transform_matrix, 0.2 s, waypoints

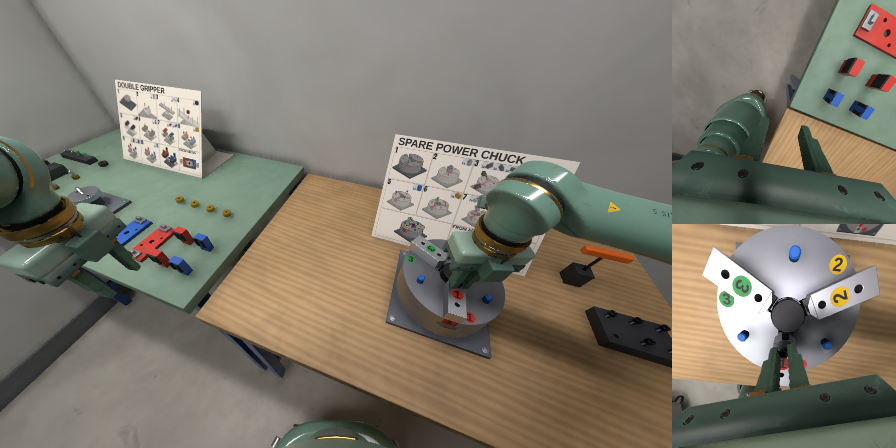R 375 -237 147, 1 2 -100, -1 -100 -2, 12. L 348 376 197, -1 0 -100, 99 -17 -1, 42. Base. Camera 153 1 537, 69 1 -72, 1 -100 0
right matrix: 1.000 -0.009 0.006 0.375 -0.009 -1.000 0.018 -0.237 0.006 -0.018 -1.000 0.147; gripper: 0.012
left matrix: 0.167 0.986 -0.006 0.348 0.986 -0.167 -0.003 0.376 -0.004 -0.005 -1.000 0.197; gripper: 0.042
base: 0.000 0.000 0.000

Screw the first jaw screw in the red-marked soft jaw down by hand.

right matrix: 0.863 -0.505 0.005 0.375 -0.505 -0.863 0.015 -0.237 -0.003 -0.015 -1.000 0.148; gripper: 0.000
left matrix: 0.167 0.986 -0.006 0.348 0.986 -0.167 -0.003 0.376 -0.004 -0.005 -1.000 0.196
